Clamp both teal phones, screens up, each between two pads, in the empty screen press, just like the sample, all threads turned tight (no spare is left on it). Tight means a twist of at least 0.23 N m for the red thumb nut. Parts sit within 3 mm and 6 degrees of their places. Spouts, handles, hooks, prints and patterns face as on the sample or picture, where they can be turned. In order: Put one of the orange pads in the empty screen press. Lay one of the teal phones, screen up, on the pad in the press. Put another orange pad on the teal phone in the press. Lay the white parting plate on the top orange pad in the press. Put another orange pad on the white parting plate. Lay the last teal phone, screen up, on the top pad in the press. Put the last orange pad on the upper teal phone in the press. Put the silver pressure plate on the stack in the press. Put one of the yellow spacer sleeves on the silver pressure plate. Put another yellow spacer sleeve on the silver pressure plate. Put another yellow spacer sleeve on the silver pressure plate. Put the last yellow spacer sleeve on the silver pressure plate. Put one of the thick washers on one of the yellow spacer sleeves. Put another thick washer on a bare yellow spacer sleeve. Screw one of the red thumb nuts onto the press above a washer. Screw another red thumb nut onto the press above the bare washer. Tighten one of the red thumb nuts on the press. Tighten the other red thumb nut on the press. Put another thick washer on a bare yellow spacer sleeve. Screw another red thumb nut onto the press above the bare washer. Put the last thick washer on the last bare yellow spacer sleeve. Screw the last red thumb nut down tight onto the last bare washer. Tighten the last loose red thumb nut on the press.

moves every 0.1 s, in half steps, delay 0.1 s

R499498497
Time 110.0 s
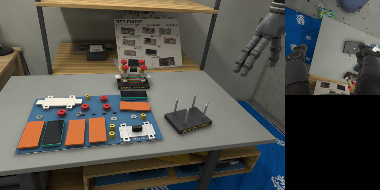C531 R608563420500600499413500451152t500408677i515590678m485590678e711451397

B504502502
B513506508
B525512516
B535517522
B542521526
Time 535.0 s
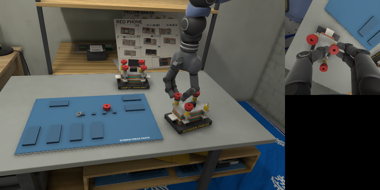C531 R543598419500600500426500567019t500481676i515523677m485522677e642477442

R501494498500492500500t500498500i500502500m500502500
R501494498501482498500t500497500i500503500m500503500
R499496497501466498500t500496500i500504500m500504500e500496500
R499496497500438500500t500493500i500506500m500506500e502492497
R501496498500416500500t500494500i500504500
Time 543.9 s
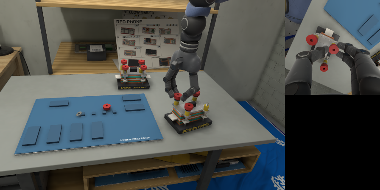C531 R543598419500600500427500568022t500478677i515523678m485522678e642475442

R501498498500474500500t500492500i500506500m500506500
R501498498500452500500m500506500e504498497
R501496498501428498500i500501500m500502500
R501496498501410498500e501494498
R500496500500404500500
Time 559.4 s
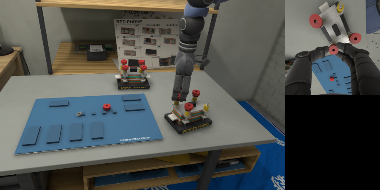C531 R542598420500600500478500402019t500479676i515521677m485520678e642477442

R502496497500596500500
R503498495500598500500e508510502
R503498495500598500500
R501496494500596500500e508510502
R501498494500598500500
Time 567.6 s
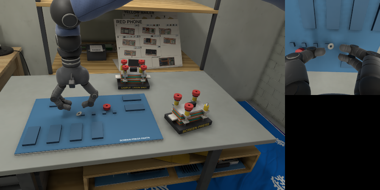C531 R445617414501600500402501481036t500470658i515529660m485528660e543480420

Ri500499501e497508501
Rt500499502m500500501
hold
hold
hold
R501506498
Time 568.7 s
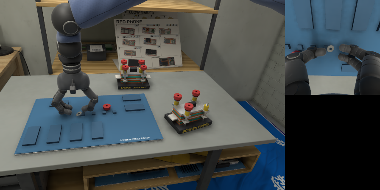C531 R445622414500600500402500481034t500471659i515528660m485528660e542484421

R495506497
R491500495
R490498494
R487498495
R487498495
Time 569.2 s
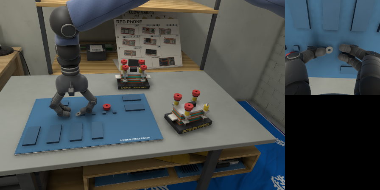C531 R443624414500600500402500480034t500471659i515528660m485528660e541486421

R487496495e485504489
R489496496e487502490
R491496495
R495498497
hold
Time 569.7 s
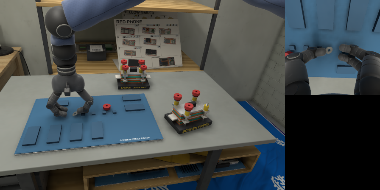C531 R440624413500600500402500480034t500471659i515528660m485528660e538485419

hold
hold
hold
R505494498
R510492499
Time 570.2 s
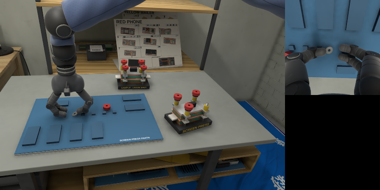C531 R440624413500600500402500480034t500471659i515528660m485528660e538486419

R513484501500494500500
R513480501500484500500
R510480499500462500500
R506486497500440500500e493472484
R504488497500424500500e488464477
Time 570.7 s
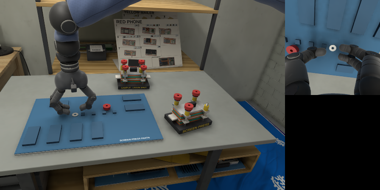C531 R443620414500600500407500462034t500471659i515528660m485528660e541482419

R504488497501418498500e488466477
R503490499501420498500e497496496
R504492497500424500500e508520514
R504492500500436500500e508514511
R504492500500450500500e498500499
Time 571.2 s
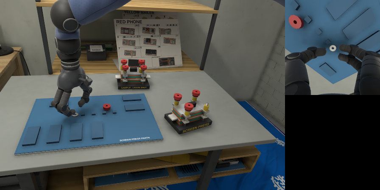C531 R444618414500600500454500411034t500471659i515528660m485528660e540476417

R502492497501466498500e495500497
R500496496501480498500e498512503
R499496497500492500500e502518508
R501498498500496500500e504520509
Re501518507
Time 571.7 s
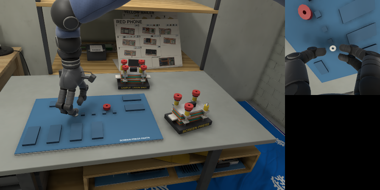C531 R445618414500600500475500403034t500471659i515527660m485528660e541477418

hold
hold
hold
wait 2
R498502499
R497504498
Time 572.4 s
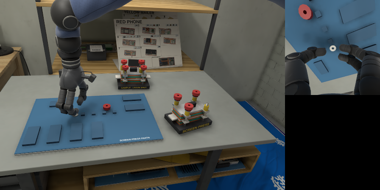C531 R445617414500600500476500403034t500471659i515527660m485528660e542478419

R497508496
R497508496
R497510498
R495508497
R497508496
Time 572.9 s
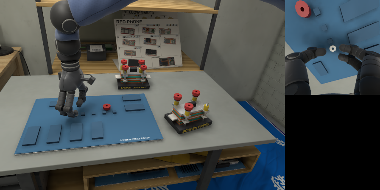C531 R444620414500600500476500403034t500471659i515527660m485528660e541480419

R497508496
R497508498
R497508498
R498508499
R499510497
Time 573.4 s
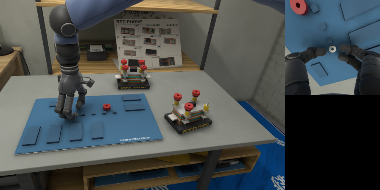C531 R443623414500600500476500403034t500471659i515527660m485528660e539482419

R499510497
R499508497
R501508498
R501508498
hold
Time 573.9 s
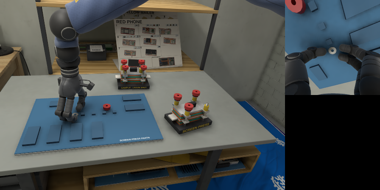C531 R443626414500600500476500403034t500471659i515527660m485528660e539484419

R499498497
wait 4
Ri500501500
R500498500t500505500i500495500m500495500
hold
Rm500495500
Rt500503500i500495500m500495500
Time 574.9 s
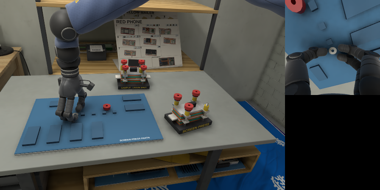C531 R443626414500600500476500403026t500475659i515523660m485523660e539485419

R500500496i500495500m500495500
Rt500503500i500495500m500495500
Rt500504500i500495500m500495500
Rt500504500i500495500m500495500
Rt500504500i500495500m500495500
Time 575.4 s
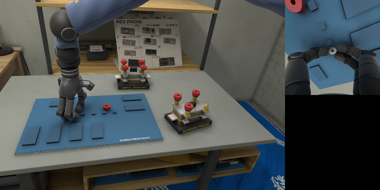C531 R443626414500600500476500403015t500479659i515517660m485516660e539485419

Rt500504500i500495500m500495500
Rt500499500i500501500m500499500
R499500497t500501499i500499499
Rt500503498i500499499m500499499
Rt500504498i500497499m500497499
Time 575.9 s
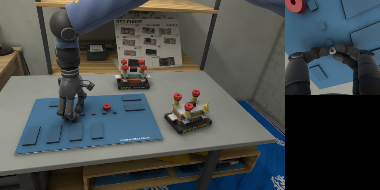C531 R443626414500600500476500403011t500480659i515514660m485513660e539485419

hold
hold
R499492497
R501482498
R501458498
R499434497
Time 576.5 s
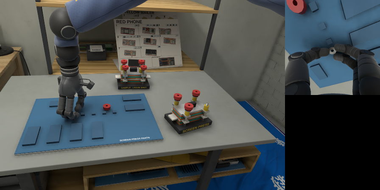C531 R443624414500600500476500403011t500480659i515514660m485513660e539484419

R498408495
R500392496e517436486
R511384497e526426487
R524388498
R549402498
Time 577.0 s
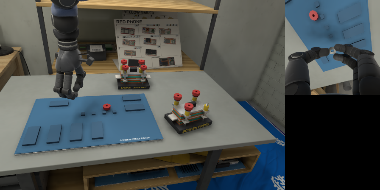C531 R444599414500600500476500403011t500480659i515514660m485513660e545469417

R574422498
R597450499e587458528
R608474499e593470534
R616490498e594484536
R614496497e595490535
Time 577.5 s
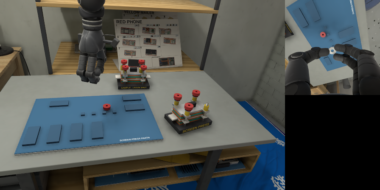C531 R467584414499600500476500403011t500480659i515514660m485513660e566455423

R615500495e597492531
R615500495e598494529
R617500496e600498526
R616498498e602498522
R616500498e602500518
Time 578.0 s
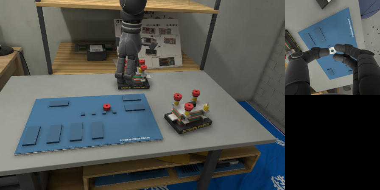C531 R497584414499600500476500403011t500480659i515514660m485513660e593452430

R616498498e604502515
R614498497e608506512
R614498497e608508508
R616498498e613510503
R614500497e615514500
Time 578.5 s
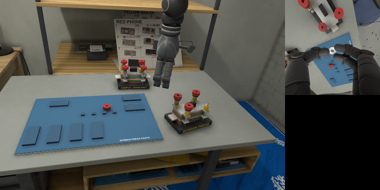C531 R528584414499600500476500403011t500480659i515514660m485513660e622452433

R614506497e613524499
R611512498e612528496
R608518499e611534493
R600522496e604542494
R583522496e593564501
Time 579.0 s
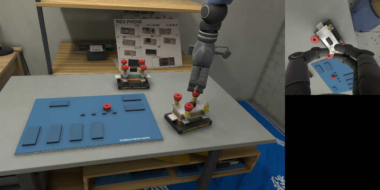C531 R557588413499600500476500403011t500480659i515514660m485513660e652457432

R564520497e576566503
R541514500e550544500
R524506498
R509502496
hold
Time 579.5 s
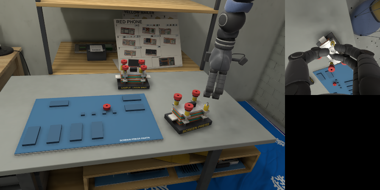C531 R570592413500600500476500403011t500480659i515514660m485513660e669468432

R501498498
hold
hold
hold
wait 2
R499508497
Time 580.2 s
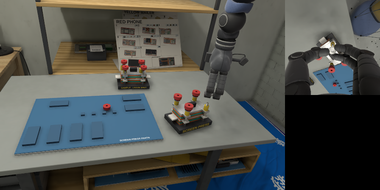C531 R570592413500600500476500403011t500480659i515514660m485513660e670469431

R499518497
R497528496
R497532496
R497528496
R500516496
